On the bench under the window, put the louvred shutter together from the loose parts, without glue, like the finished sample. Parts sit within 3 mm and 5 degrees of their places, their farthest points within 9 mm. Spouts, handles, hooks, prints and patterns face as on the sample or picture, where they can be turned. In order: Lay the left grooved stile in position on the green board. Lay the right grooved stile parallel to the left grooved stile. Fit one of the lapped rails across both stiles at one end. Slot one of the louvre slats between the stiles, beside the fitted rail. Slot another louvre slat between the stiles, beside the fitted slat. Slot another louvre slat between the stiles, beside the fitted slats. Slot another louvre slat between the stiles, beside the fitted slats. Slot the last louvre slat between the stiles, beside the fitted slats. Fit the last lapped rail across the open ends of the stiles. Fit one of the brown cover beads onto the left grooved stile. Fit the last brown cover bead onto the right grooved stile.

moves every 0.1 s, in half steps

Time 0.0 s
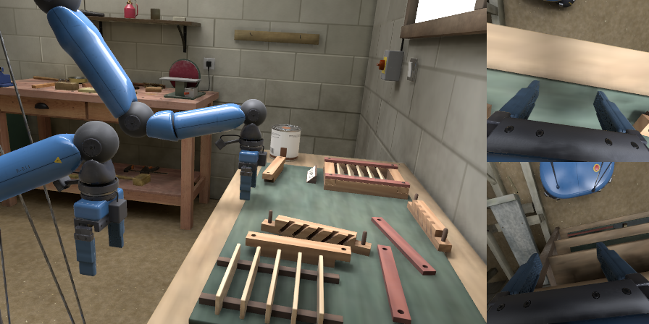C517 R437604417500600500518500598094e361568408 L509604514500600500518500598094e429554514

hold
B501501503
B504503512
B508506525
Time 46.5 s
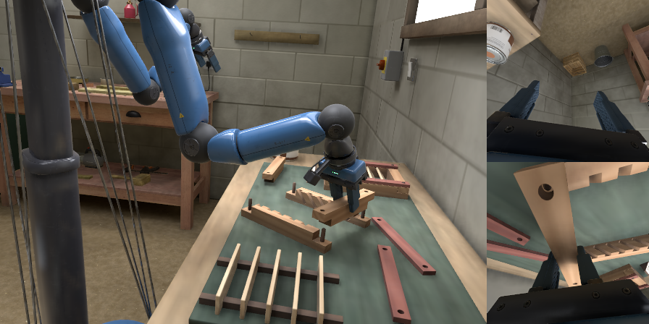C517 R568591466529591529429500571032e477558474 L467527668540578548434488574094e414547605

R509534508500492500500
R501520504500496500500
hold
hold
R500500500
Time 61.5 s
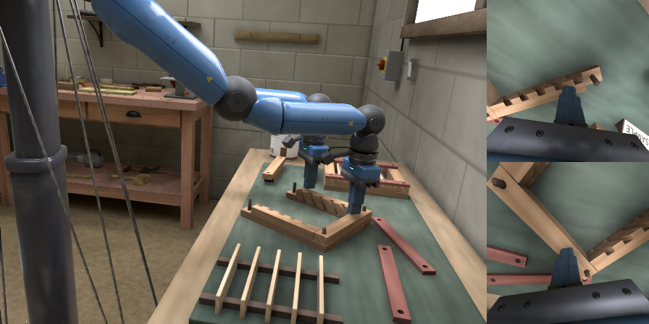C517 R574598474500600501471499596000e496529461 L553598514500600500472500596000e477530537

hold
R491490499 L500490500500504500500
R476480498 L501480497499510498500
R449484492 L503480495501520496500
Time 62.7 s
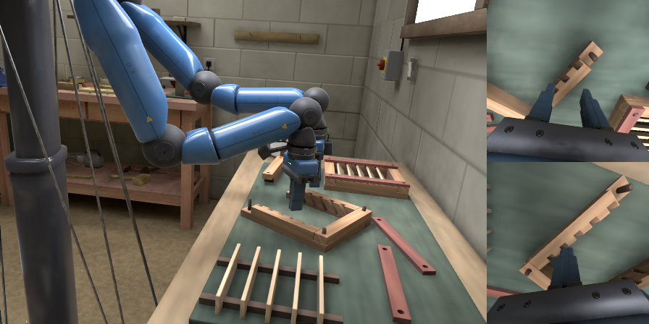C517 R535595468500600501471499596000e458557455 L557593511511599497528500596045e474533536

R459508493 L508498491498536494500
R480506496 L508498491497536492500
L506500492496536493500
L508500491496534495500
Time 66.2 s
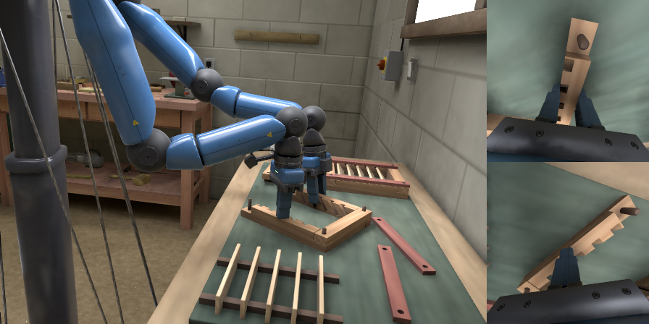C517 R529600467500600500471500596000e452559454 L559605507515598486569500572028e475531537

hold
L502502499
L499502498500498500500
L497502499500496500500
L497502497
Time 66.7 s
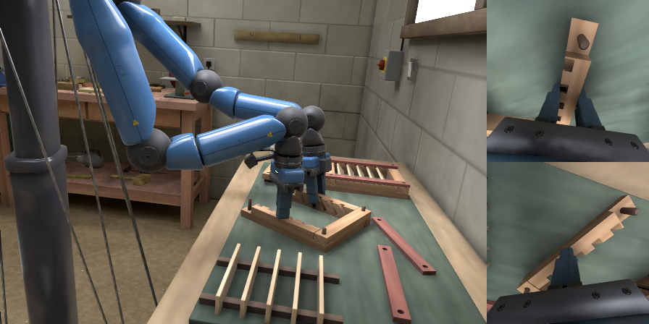C517 R529600467500600500471500596000e452559454 L558605507515598486568500573028e475532537

hold
L499502498
hold
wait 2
L500502500
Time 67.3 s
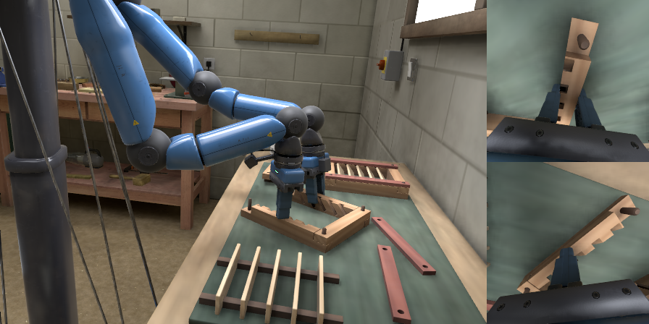C517 R529600467500600500471500596000e452559454 L558605507515598486568500574028e474533537

hold
L502502499500500500500
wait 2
L503502501
L503502503
hold
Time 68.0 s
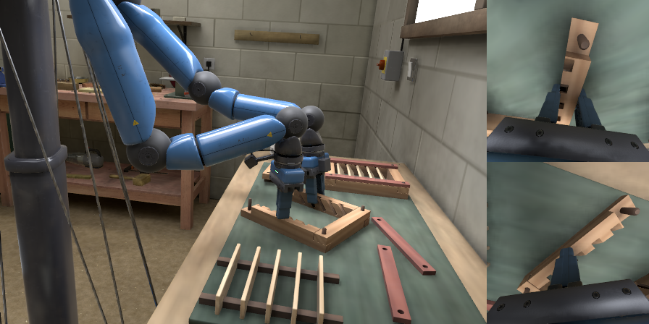C517 R529600467500600500471500596000e452559454 L558605508515598486567500574028e474533538

hold
hold
L503502501500500500510
L503502501500500500509
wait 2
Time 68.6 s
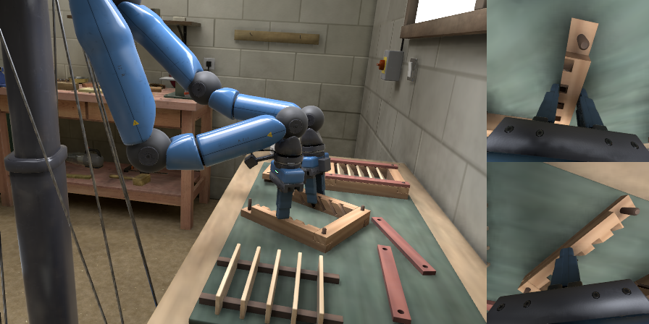C517 R529600467500600500471500596000e452559454 L558605508515598486567500574038e474533538

L502502499
hold
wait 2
R500504500
R500490500
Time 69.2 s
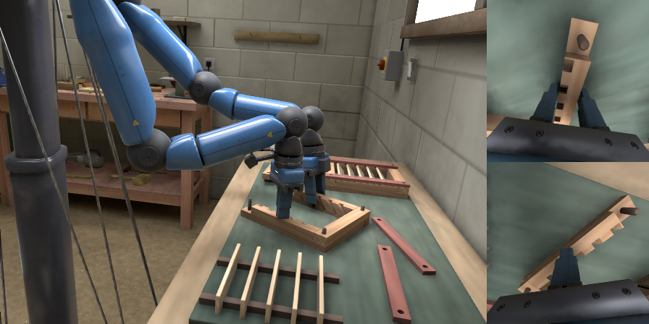C517 R529600467500600500471500596000e452559454 L558606508515598486567500574037e474533538

R500484500
R498488501
hold
hold
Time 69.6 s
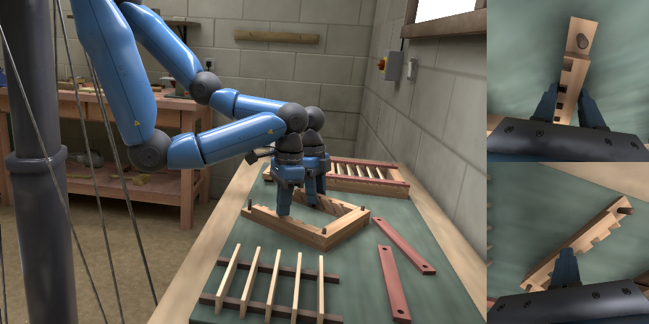C517 R529598467500600500471500596000e452559454 L558606508515598486567500574037e474533538

hold
hold
R502500499
R504502499 L498500501
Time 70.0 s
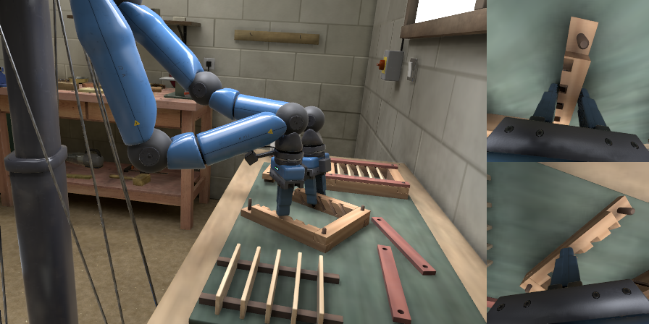C517 R529598467500600500471500596000e452559454 L558606508515598486567500574037e474533538

hold
hold
hold
R499488490500496500500 L500488500
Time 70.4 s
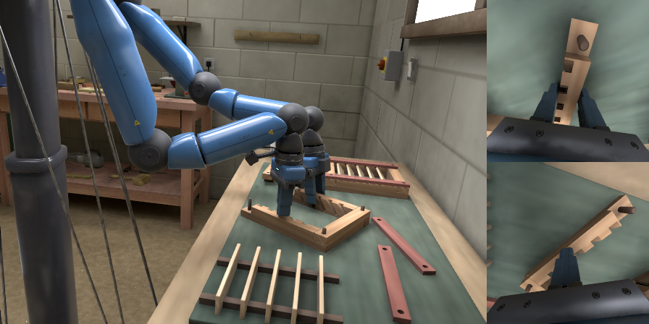C517 R529598467500600500471500596000e453558454 L558605508515598486567500574037e473534538

R501478477500488500500 L500476500
R500482458500478500500 L498464501
R500490439500470500526 L495458504
R499494429501464502500 L476462529503500501500
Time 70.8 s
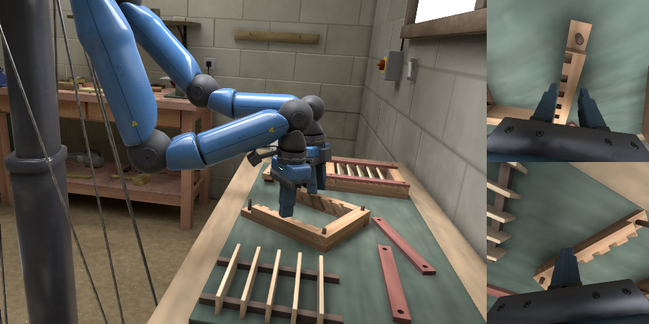C517 R530595456500600501454499589000e453558452 L557597509516598486567500574037e472535538

R498498427501462502500 L453472556
R500498426500462500500 L440480573501500504500
R501498428500462500500 L435484581501500504500
R500498426500462500500 L433486584503500503500
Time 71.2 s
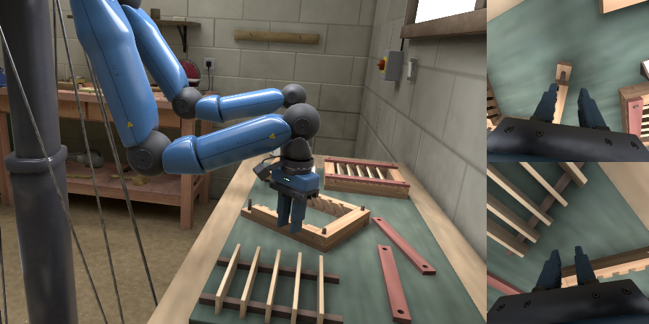C517 R530595439499600502430498571026e454558447 L544592525514598488567500574037e460546546

R502498423500462500500 L433490582504500505500
R502498423500462500500 L433490582
R500498424498462501500 L433488582503500503500
R500498426498462501500 L433488582
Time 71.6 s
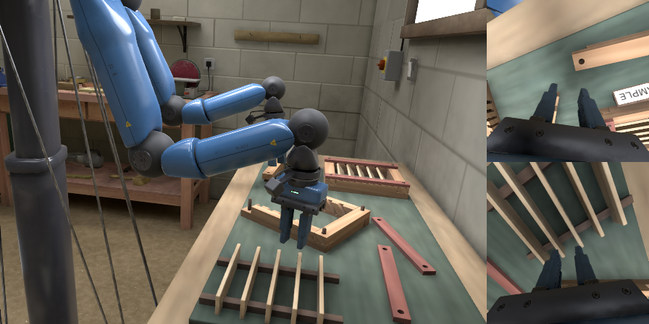C517 R530594422498600501412498548026e456557442 L530590543512599490567499574037e447554553

R501498428500462500500 L433488584504500501500
R500500432500466500500 L435490583503500497500
R500500439498470501500 L435490583505500496500
R500504451498474501500 L435488583505500496500
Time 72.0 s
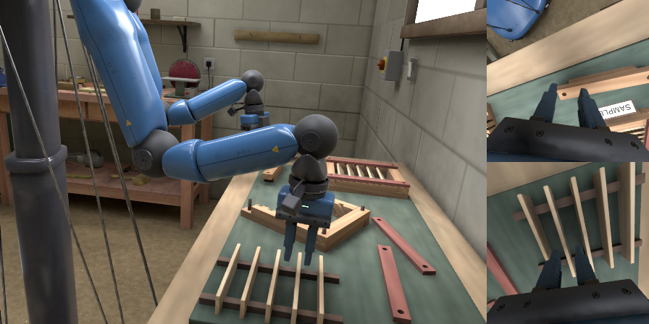C517 R530594408497600501403497524026e460555437 L515587562515599493567495574037e434559558

R501506466500482500500 L435488583505500496500
R501504483500492500500 L435488583507500496500
L435488583509500495500
L436488585509500497500
